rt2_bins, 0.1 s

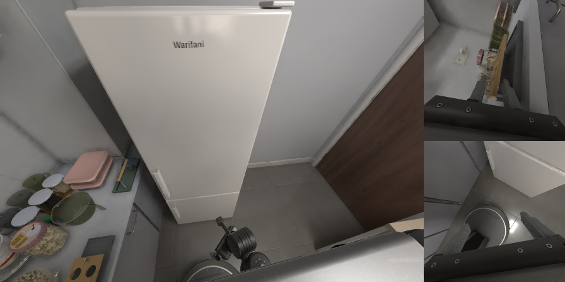R 261 -82 202, 23 26 -94, 64 -76 -5, 110. L 183 444 201, 74 67 0, 3 -3 -100, 33. Base. Camera 130 -17 977, 70 -14 -70, -19 -98 0

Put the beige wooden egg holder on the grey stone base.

0 128 128 128 128 128 128 0 127 126 128 128 128 128 177 128 128 128
